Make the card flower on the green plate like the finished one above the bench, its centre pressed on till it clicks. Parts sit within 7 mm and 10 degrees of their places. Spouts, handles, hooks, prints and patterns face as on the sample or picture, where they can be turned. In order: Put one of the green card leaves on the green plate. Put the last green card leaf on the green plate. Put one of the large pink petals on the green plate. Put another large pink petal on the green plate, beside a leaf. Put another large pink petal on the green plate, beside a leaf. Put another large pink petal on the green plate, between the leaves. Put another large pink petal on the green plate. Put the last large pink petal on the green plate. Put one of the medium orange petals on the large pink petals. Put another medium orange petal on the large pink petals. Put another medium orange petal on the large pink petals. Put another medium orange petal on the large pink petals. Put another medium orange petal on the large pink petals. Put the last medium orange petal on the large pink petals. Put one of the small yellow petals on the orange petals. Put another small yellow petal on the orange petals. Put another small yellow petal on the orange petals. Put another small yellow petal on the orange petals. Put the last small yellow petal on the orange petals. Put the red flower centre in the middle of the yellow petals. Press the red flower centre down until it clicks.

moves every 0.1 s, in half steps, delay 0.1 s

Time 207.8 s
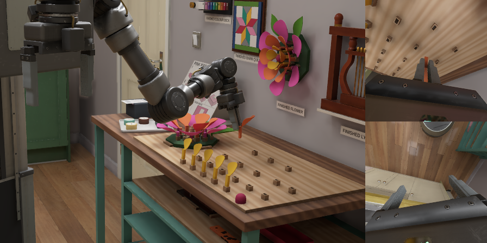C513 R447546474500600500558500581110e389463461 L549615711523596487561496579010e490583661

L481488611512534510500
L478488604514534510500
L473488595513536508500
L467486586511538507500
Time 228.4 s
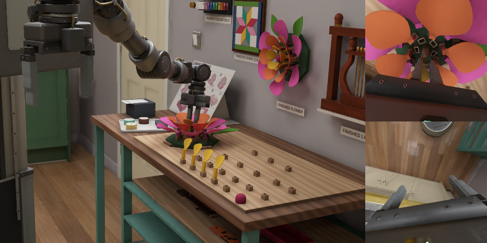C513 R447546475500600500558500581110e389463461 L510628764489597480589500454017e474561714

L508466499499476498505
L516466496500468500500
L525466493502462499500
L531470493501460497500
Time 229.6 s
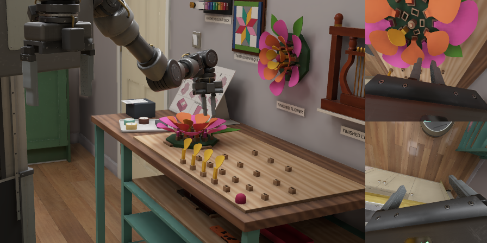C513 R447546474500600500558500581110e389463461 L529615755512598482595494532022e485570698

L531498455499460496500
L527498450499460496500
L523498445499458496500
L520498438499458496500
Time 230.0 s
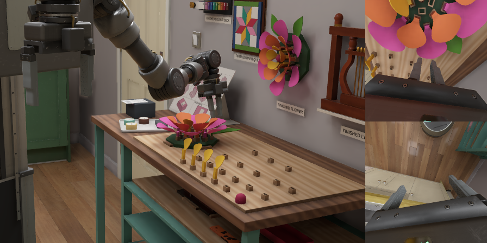C513 R447546475500600500558500581110e389463461 L535614745519597486581492558022e487576687

L513500431498460494500
L510500426498460494500
L506500421498460494500
L504502416496462495500
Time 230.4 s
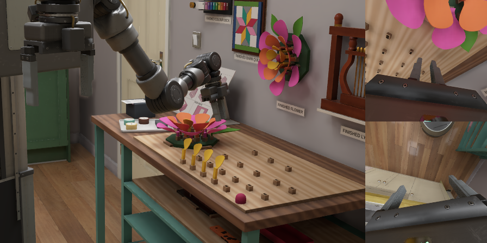C513 R447546474500600500558500581110e389463461 L537614730526596492560490579022e484584671

L500502413495462493500
L496502408497462492500
L494502400497460492500
L490504395497462492500
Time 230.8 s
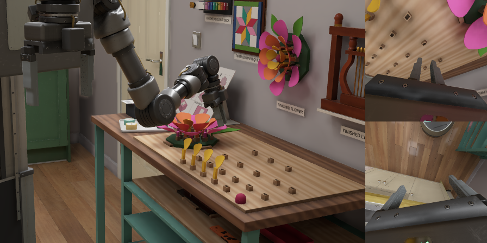C513 R447546474500600500558500581110e389463461 L537614711533595499535489593022e476592654

L487504392497462492500
L482506392495462493500
L481506390495464493500
L480506390495466493500
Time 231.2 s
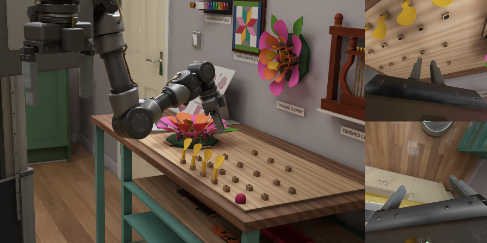C513 R447546474500600500558500581110e389463461 L534615688537593506508490599022e457598644

L477508389495470493500
L477512389494472496500
L477516389493474498500
L475524394491474503500
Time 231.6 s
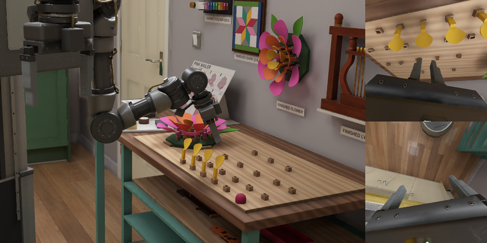C513 R447546474500600500558500581110e389463461 L529617665538592512487493599022e438600654

L475532403488474509500
L481542424488472513500
L487546447487472517500
L494544472490472519500
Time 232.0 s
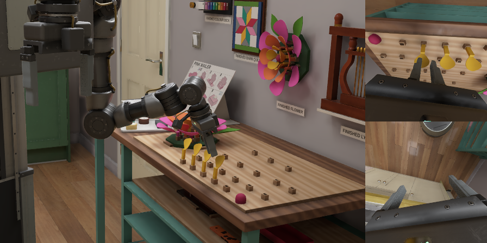C513 R447546474500600500558500581110e389463461 L524625649528595511467499595022e438599660

L498538488491476516500
L499528498493484511500
L501520502496490508500
hold
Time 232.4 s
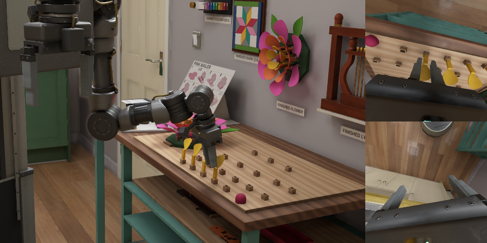C513 R447546474500600500558500581110e389463461 L524631647518598509455500590022e441599657

hold
hold
L500500500
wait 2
L503506501
L503512501
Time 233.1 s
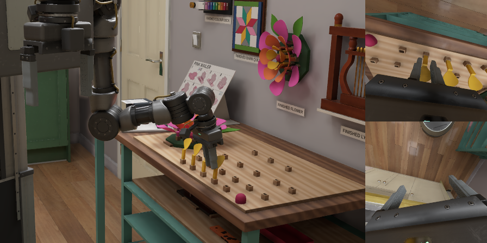C513 R447546474500600500558500581110e389463461 L524632647518598510455499589022e441599657

L503514501
L503512501500500500496
L503508501
hold
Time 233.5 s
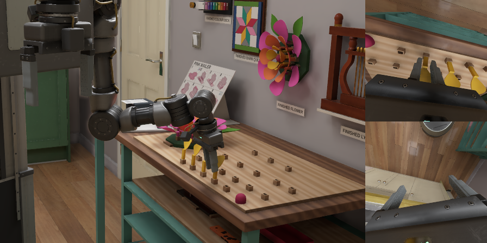C513 R447546474500600500558500581110e389463461 L525635647518598510455499589018e441599657

L500502500500500500496
hold
L500500500500500500496
L500500500
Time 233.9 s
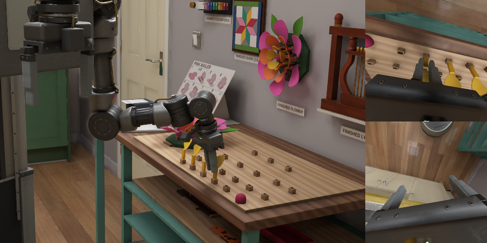C513 R447546474500600500558500581110e389463461 L525635647518598510455499589013e441599657

hold
L500500500500500500497
hold
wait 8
L500492500
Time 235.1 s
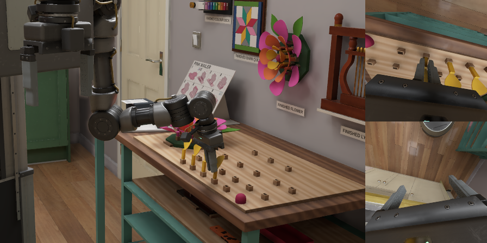C513 R447546474500600500558500581110e389463461 L525635647518598510455499589010e441599657

L501480502
L503468501
L503458503500498500500
L505452507501488497500
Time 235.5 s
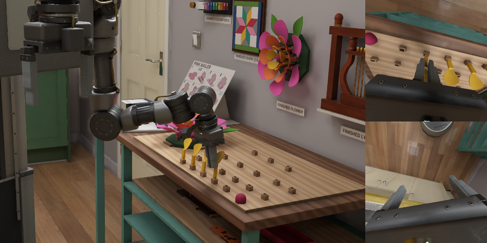C513 R447546474500600500558500581110e389463461 L525629648518598510455500589010e443599656

L507446514502478493500
L510448526503470490500
L509452537502466489500
L511460547504466488500
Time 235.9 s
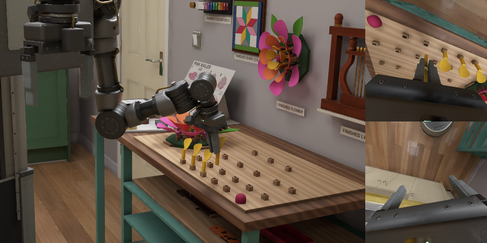C513 R447546474500600500558500581110e389463461 L527618652521597515438502579010e447598662

L511466554503468486500
L512472562503468486500
L511476566505468485500
L511482572508468487500
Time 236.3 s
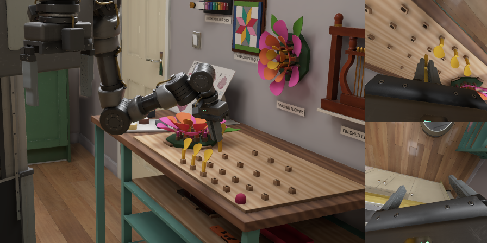C513 R447546474500600500558500581110e389463461 L530612665527594523422507562010e448596671

L510484575509470488500
L510486579509470488500
L511488583509470488500
L509488590509468488500
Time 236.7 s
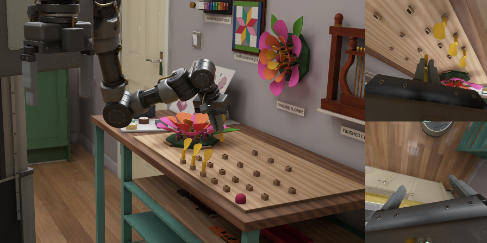C513 R447546474500600500558500581110e389463461 L532609681528590535411510545010e449593682

L508488593511468490500
L506490598512468493500
L502490601511466496500
L500490606509464497500
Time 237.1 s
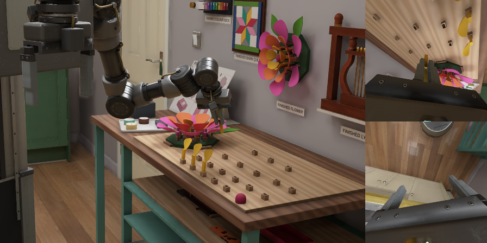C513 R447546474500600500558500581110e389463461 L533607701523585548404513523010e450587694

L498488607508464499500
L494488608507464502500
L489490606506462504500
L484492604502460506500
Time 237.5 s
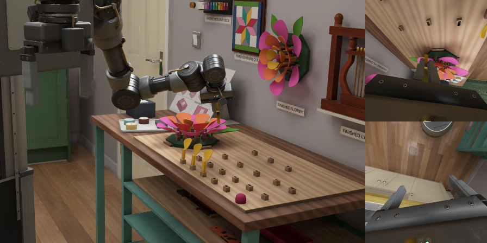C513 R447546474500600500558500581110e389463461 L532605724508583556401511497010e453581701

L481494596498460505500
L478498587495460504500
L473502580493460505500
L472504570492460503500
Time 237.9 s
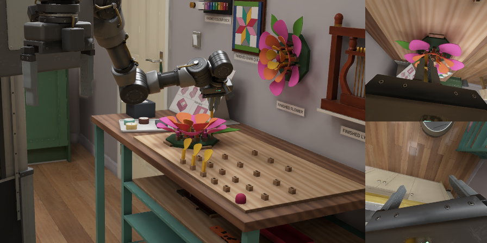C513 R447546474500600500558500581110e389463461 L527605742489584553405507469010e458578705

L471508561490462502500
L470510553489462498500
L468512548489462498500
L469512543488464496500
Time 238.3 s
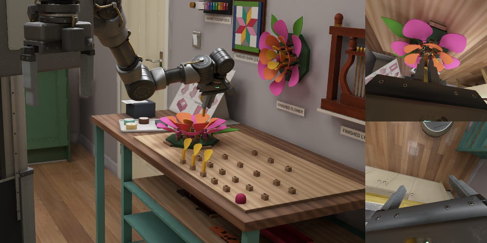C513 R447546474500600500558500581110e389463461 L521607754476588541418504443010e463575706

L470514541489464493500
L471516536489464493500
L471516532491464493500
L472518529491464493500
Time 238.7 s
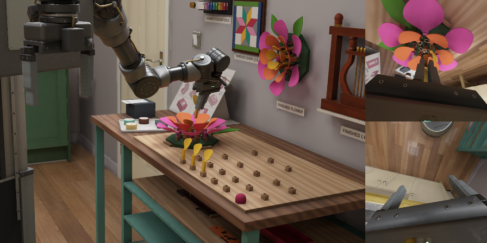C513 R447546474500600500558500581110e389463461 L515610762472592526435502424010e466573707

L473520527493464492500
L475520524493464492500
L476520521495464491500
L481522518495464493500
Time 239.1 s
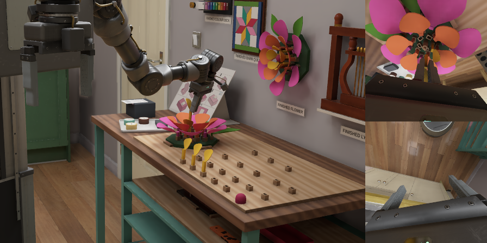C513 R447546474500600500558500581110e389463461 L510614767472595514457501410010e468571708

L484522514498466494500
L488520509499468496500
L491520505499474498500
L496516501500482500500
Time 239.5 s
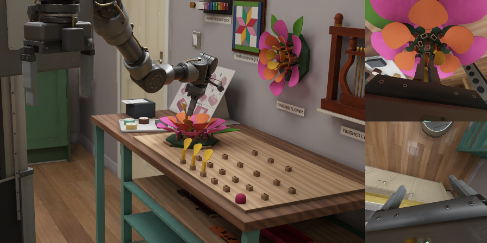C513 R447546474500600500558500581110e389463461 L507619769473596506479500402010e471569709

L498512501500490500500
L500506500
hold
hold
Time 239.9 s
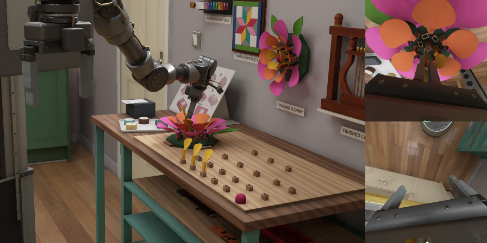C513 R447546474500600500558500581110e389463461 L507621769473596504483500401010e472569709

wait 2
L498518501
L496536499
L497538499
L498528501
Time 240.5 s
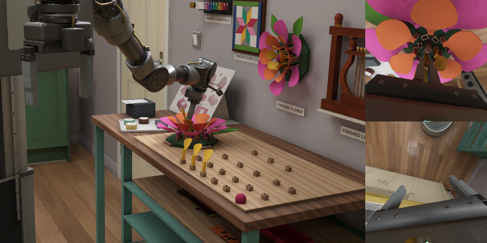C513 R447546474500600500558500581110e389463461 L506625769473596504483500401010e472569708

L500520500
L500516500
L500510500
hold
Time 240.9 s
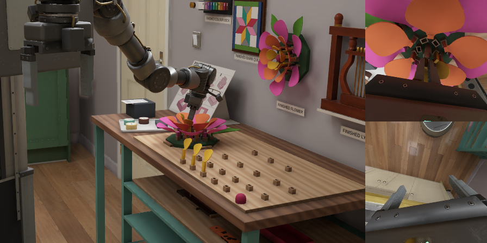C513 R447546474500600500558500581110e389463461 L506629769473596505483500401010e474569707

hold
hold
hold
L497504499500500500507
hold
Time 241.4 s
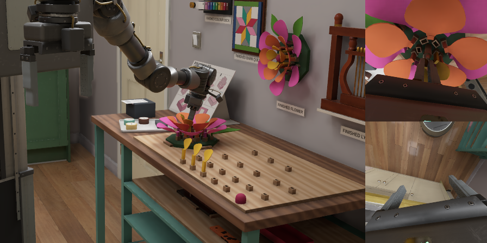C513 R447546474500600500558500581110e389463461 L506629769473596505483500401010e474569707

hold
L501500502
L503492501
L506478500
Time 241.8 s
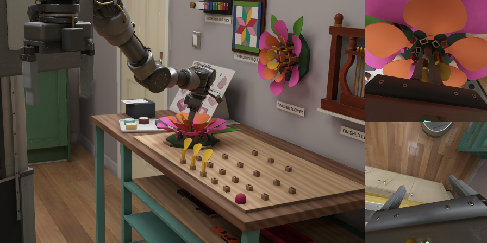C513 R447546475500600500558500581110e389463461 L506630769473596505483500401017e474569707

L505476502
L499484509
L495500510
L498514505
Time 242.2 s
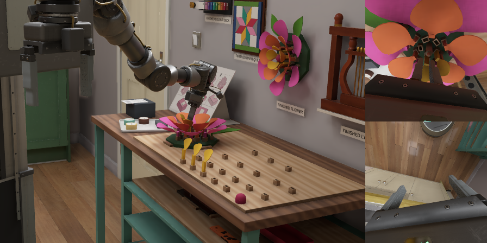C513 R447546474500600500558500581110e389463461 L507626770473596505483500401017e474568709

L501520502
L500518500
L498514501
hold
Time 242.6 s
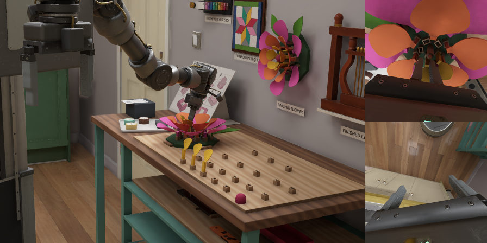C513 R447546474500600500558500581110e389463461 L507630770473596505483500401017e475567708

hold
hold
L500492500
L502480499500502500500
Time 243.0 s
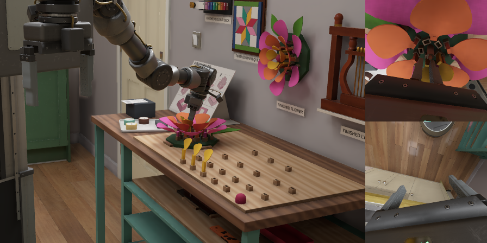C513 R447546474500600500558500581110e389463461 L507629771473596504483500401017e475567708

L504466499500510500500
L503460497501520502505
L503458490503530503500
L505460485503536503500
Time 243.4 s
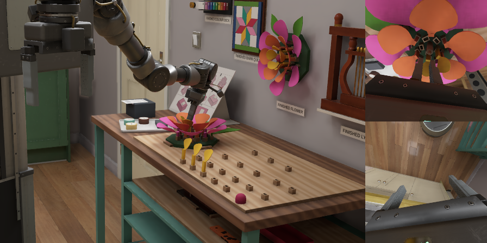C513 R447546475500600500558500581110e389463461 L508622770472596509471501404022e471570708

L507464478505538502500
L508470476506538504500
L510478469505538502500
L511482466507540502500
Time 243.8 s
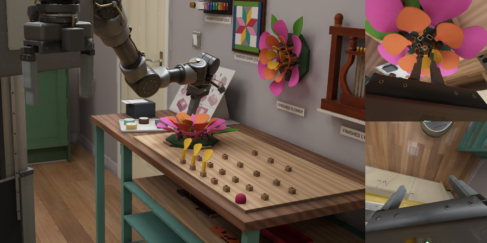C513 R447546474500600500558500581110e389463461 L509615765475595520446503416022e464574707

L511486460507540502500e466532476
L510488456507540502500
L510492452506538500500
L510496450506538500500
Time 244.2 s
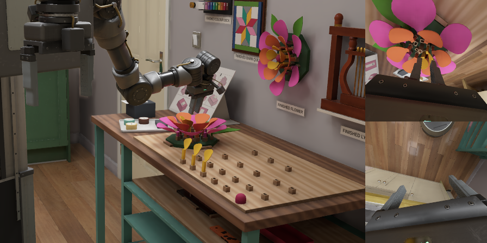C513 R447546474500600500558500581110e389463461 L512613756482593532424507435022e456581702

L510498445504538501500
L508498440504540501500
L507498436504538499500
L505500430504538499500
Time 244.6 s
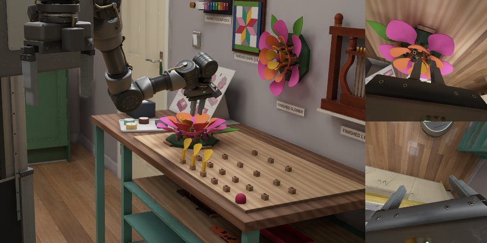C513 R447546475500600500558500581110e389463461 L514612744492592539409509459022e449586696

L503502427503538501500
L502502423503538501500
L502502418503538501500
L500504417501538502500
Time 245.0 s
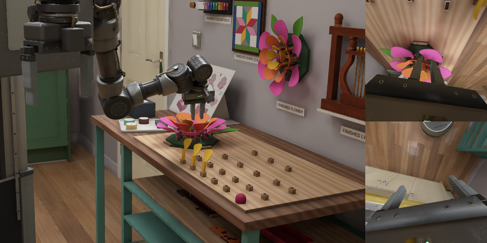C513 R447546474500600500558500581110e389463461 L514612728503591542401510486022e441590690

L499506415499538503500
L498506411499536503500
L498506411499536503500
L498508411497536503500e478516457
